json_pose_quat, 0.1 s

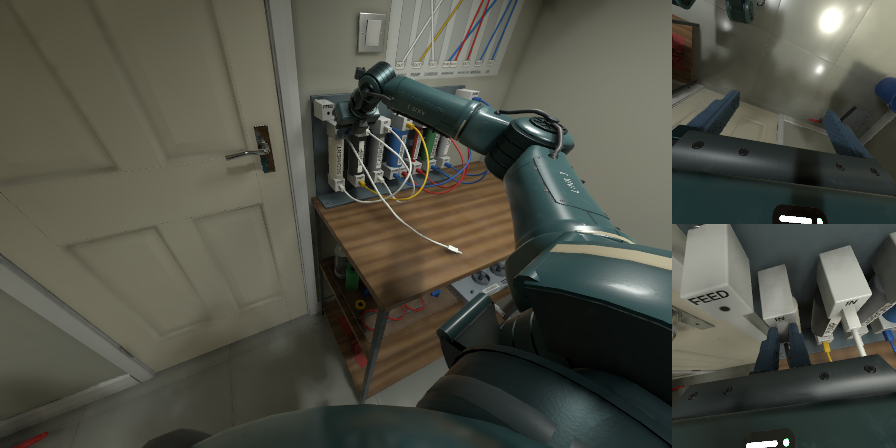R 662 -452 262, 73 -13 -67, -18 -98 -1, 14. L 301 378 210, 0 0 -100, 1 100 0, 110. Base. Head -34 38. Camera 102 -48 458, 65 -44 -62, -56 -83 0
{"right": {"position": [0.662, -0.452, 0.262], "rotation": [0.032, 0.909, -0.086, 0.406], "gripper": 0.014}, "left": {"position": [0.301, 0.378, 0.210], "rotation": [0.001, 0.004, 1.000, -0.002], "gripper": 0.110}, "base": [0.000, 0.000, 0.000], "head": [-0.591, 0.662]}

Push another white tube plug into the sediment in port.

{"right": {"position": [0.660, -0.451, 0.263], "rotation": [0.031, 0.910, -0.082, 0.406], "gripper": 0.027}}
